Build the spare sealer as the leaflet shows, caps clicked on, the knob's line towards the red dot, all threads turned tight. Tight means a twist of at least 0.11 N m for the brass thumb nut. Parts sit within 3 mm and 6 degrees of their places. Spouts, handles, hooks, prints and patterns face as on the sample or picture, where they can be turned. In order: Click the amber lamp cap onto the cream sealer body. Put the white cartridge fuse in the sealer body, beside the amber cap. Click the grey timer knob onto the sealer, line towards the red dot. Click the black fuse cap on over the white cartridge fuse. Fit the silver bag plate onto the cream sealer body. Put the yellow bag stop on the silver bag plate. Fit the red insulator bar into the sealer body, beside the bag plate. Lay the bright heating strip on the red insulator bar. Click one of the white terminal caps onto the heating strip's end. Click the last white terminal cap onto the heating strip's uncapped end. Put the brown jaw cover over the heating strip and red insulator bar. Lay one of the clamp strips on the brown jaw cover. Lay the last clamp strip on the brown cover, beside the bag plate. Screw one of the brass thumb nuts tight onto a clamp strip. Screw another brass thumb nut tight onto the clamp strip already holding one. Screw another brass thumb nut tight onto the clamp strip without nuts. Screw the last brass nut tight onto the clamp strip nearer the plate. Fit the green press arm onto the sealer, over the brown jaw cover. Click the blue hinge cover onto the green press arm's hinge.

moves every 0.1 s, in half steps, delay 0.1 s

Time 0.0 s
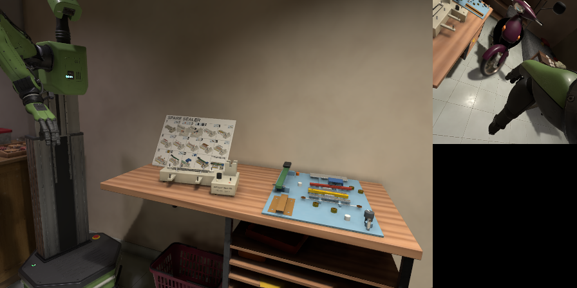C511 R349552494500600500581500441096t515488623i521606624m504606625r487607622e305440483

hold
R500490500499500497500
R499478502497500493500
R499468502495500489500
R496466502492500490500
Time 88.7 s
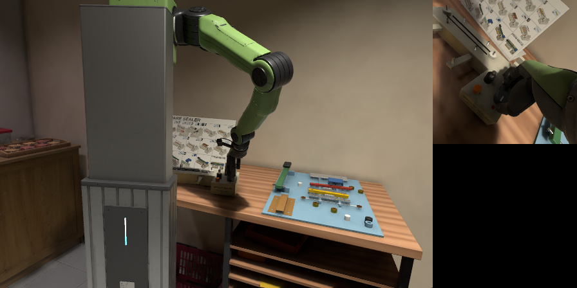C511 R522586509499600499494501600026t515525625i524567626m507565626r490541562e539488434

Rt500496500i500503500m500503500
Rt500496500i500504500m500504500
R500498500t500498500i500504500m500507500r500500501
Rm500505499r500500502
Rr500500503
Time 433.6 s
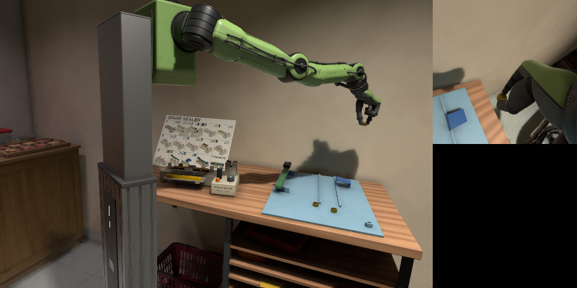C511 R660527525503600501597497525007t516531624i515562625m507544565r490542557e568480488

hold
B497500503
B490500513
B479499527
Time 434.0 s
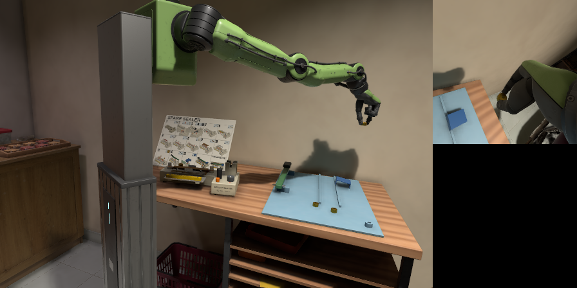C511 R659527526503600501597497526007t516531624i515562625m507544565r490542557e567480488

R494494501 B467499542
Rt500507498 B457498553
R491492499 B449497563
B444496572
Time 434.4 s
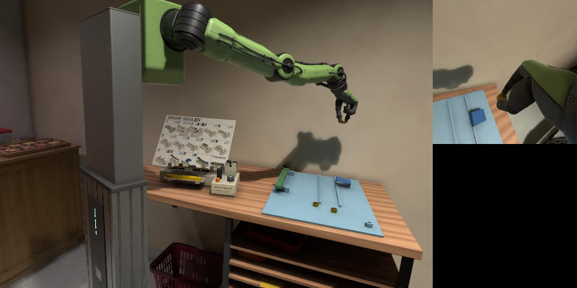C511 R641527543503600502592497538007t516532624i515562625m507544565r490542557e557479492

B440496576
R500500500 B439496577
B440496575
B444496571
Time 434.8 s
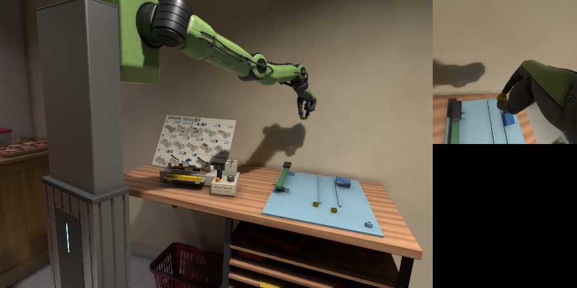C511 R604527566502600502582497557007t516532624i515562625m507544565r490542557e534480498

B450497564
R504502501 B458498553
B467498541
B478499528
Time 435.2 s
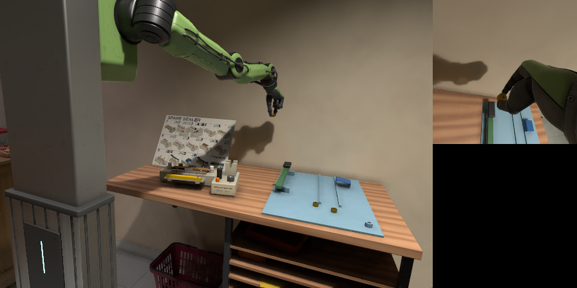C511 R572526578502600503571496571007t516532624i515562625m507544565r490542557e514480499

R503502502 B489499513
R506502502 B496499506
B497499513
B493499525
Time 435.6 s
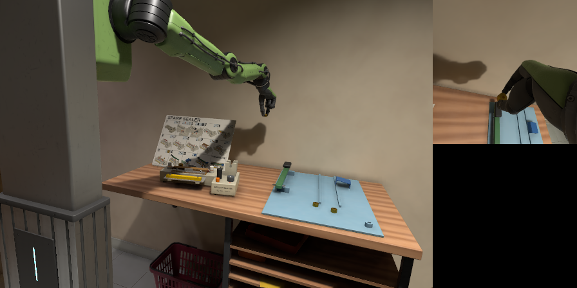C511 R566527580502600503568497573007t516532624i515562625m507544565r490542557e509480498

R494496501 B489499536
R491494499 B485499545
Rt499506498i501493498 B482499553
R498500499 B479498561
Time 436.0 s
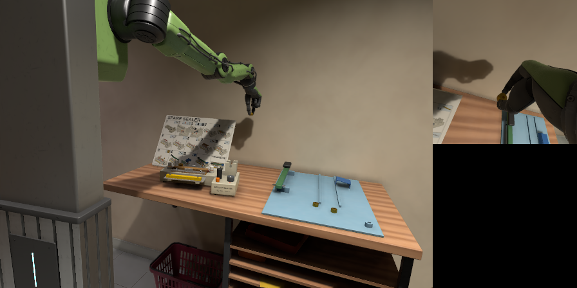C511 R546526592502600503559497581007t516532624i515562625m507544565r490542557e500479504

R500500500 B477498567
R497500501 B476498572
B474498575
B473497580
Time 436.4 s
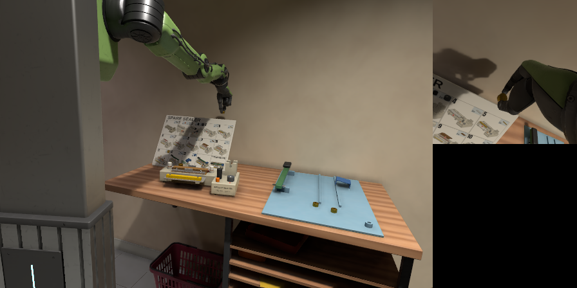C511 R508527606501600503542497591007t514531624i515562625m507544565r490542557e482480510

R498498499 B472497582
B473497581
Rt502507499 B474497578
B475497577
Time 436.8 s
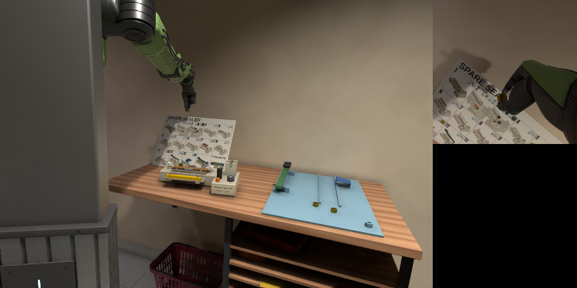C511 R461526612500600503519497598007t514531624i515562625m507544565r490542557e459480513

B475498573
B477498566
R503498499 B480498560
B483498553
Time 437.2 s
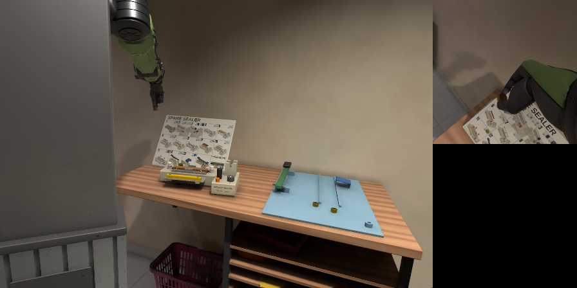C511 R420526608499600503498497600007t515531624i515562625m507544565r490542557e438480511

B486498544
R501502503 B489499534
B492499524
R502500501 B496499514
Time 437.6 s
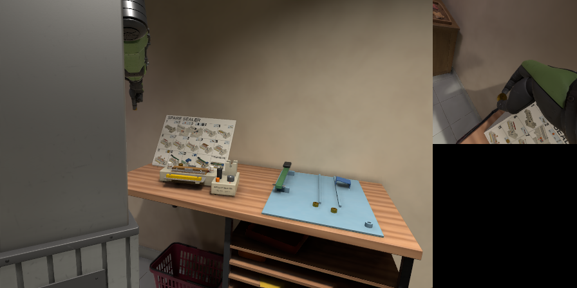C511 R397526603499600503486497599007t515531624i515562625m507544565r490542557e425480507

R503500502
hold
hold
hold
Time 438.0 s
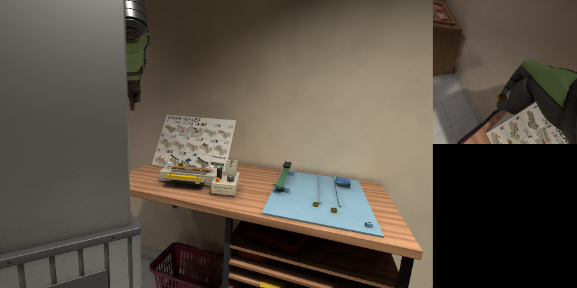C511 R396527602499600503485497599007t515531624i515562625m507544565r490542557e424479507

hold
hold
hold
R500500500
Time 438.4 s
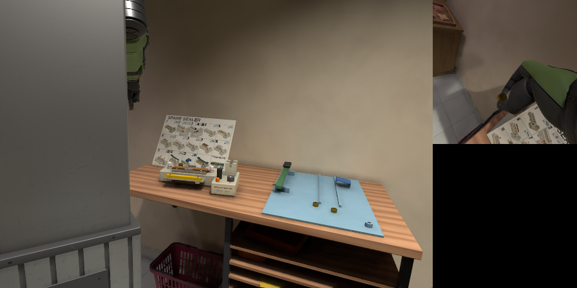C511 R394526602499600503484497599007t515531624i515562625m507544565r490542557e423479507

hold
hold
R519508493496510502500 B500500500
R543520485492520504500
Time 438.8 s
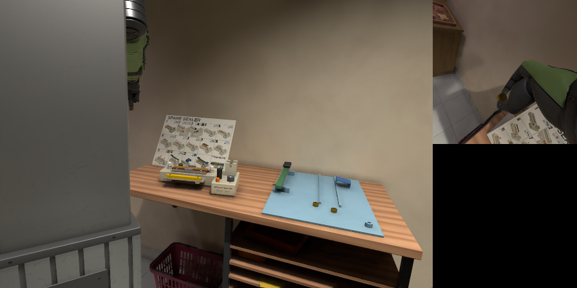C511 R394527602499600503485497599007t515531624i515562625m507544565r490542557e423479507

R568538477489532505500
R580546469487540506500
R587552462486544507500
R588552457487546506500
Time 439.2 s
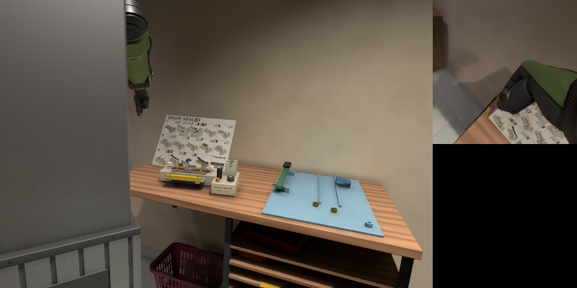C511 R408535596495600496509505600007t515531624i515562625m507544565r490542557e430491504

R586554453488546504500
R586552453491548503500
R587552452492548502500
R588550450493548500500
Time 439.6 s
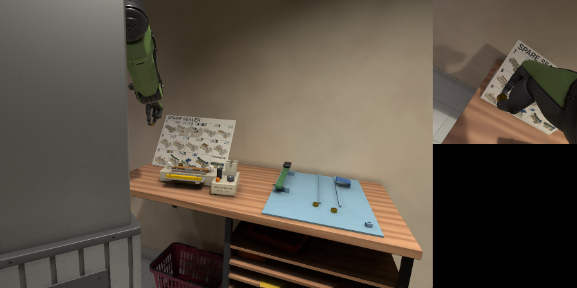C511 R426546587489599491541513590007t515531624i515562625m507544565r490542557e441503499

R587548447494548498500
R587546447494550498500
R584548445495550497500
R582550444496550495500
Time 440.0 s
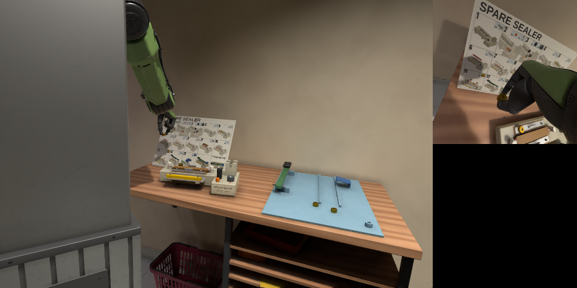C511 R443556576486599491570516570007t515531624i515562625m507544565r490542557e453512492

R582552444497548493500
R580552445497548493500
R579552442498548492500
R579552442499548490500
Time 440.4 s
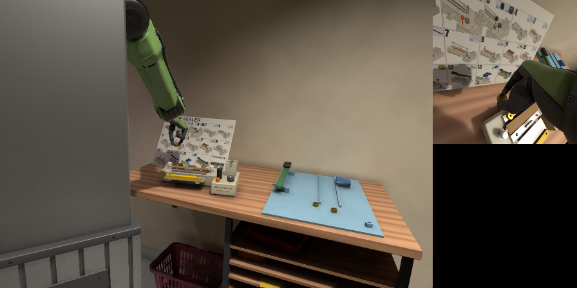C511 R460567565488599494590513541007t515531624i515562625m507544565r490542557e462516485

R580546440500550488500
R581540438502550487500
R576530440503548485500
R570520445503544485500
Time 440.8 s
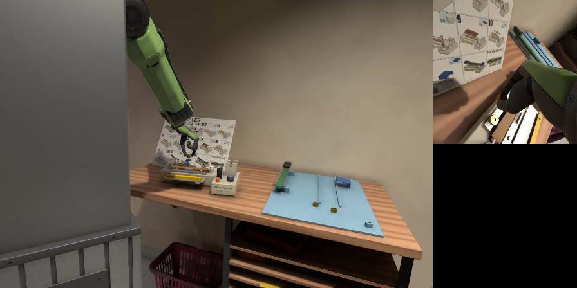C511 R477576552495600498600505508007t515531624i515562625m507544565r490542557e470519479

R556512455502536487500
R541506467500526488500
R522500481500514493500
R507498493499506497500
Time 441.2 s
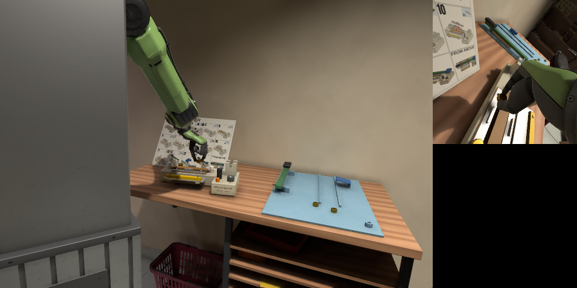C511 R487579544504600500599496484007t515531624i515562625m507544565r490542557e474520476

R501498498
hold
R503502499
R516506501498502499500
R528512501499504497500t500507498i501494499
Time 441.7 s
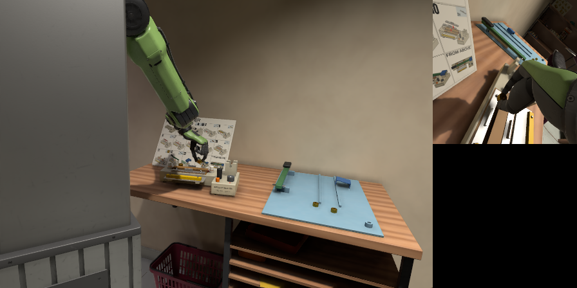C511 R488579544504600500598496483007t515531624i515562625m507544565r490542557e475519476

R523518501500504500500
R513522499
R503514499
hold
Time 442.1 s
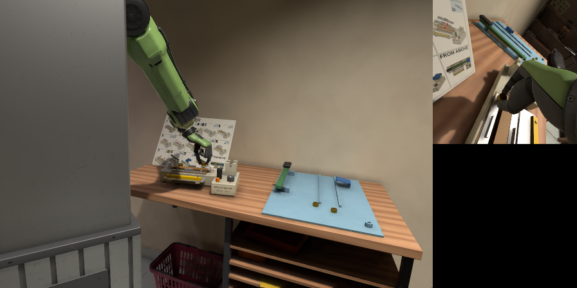C511 R492582544505600499598495481006t515532624i515563626m507544565r490542557e475519477

hold
hold
hold
R500502500
hold
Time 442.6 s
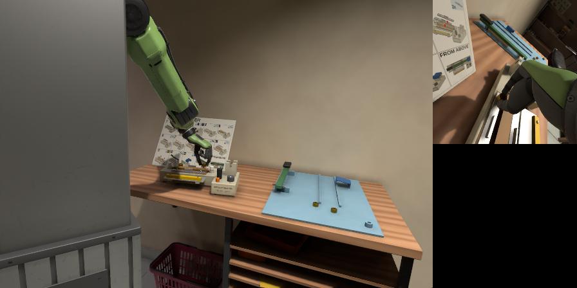C511 R492583544504600499598495481006t515532624i515563626m507544565r490542557e474519477

R498504499
R498506499502500501500
R500508500
R500506500
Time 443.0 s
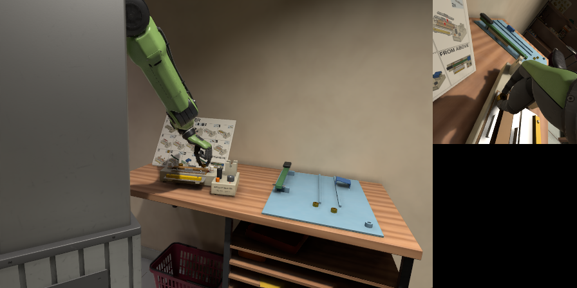C511 R492584544504600499598496481006t515532624i515563626m507544565r490542557e474519477

R500504500
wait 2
Rt501505499i501495499
R503502499t500502500i500498500
Rt500499500i500501500
R502500497498500499500t500498500i500502500
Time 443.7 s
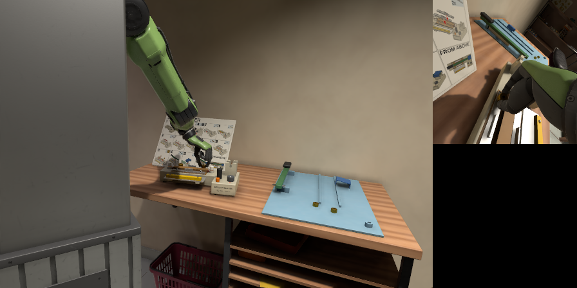C511 R492585544504600500598496481007t515531624i515563626m507544565r490542557e474519477

R501500491t500498500i500502500
R501500484499500497500
R512500482499500494500
R523498487499500494500
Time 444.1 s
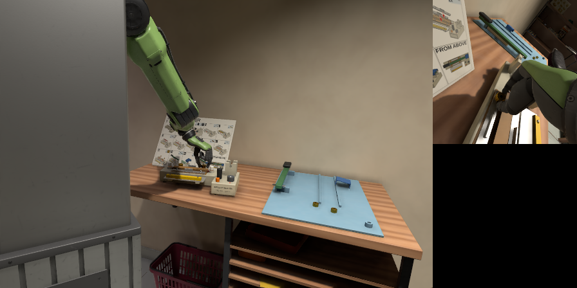C511 R493585542505600499598494481011t515529625i516565626m507544565r490542557e475520476

R514498507500500500500
R503500524499500504500t500506499
R509502534501500506500t502508498
R514500533501500506500t505509498
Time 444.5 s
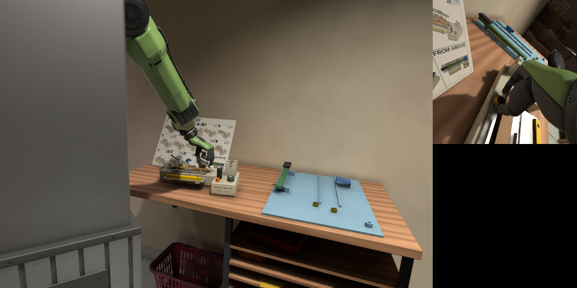C511 R495585543505600498598495481016t510523625i516565626m507544565r490542557e475519477

R489500524501500506500t506511498
R460500507503500507500t504511498
R461498486502500501500t501504500m500500501r500500501
R488496471501500496500t499497501m500500502r500499504
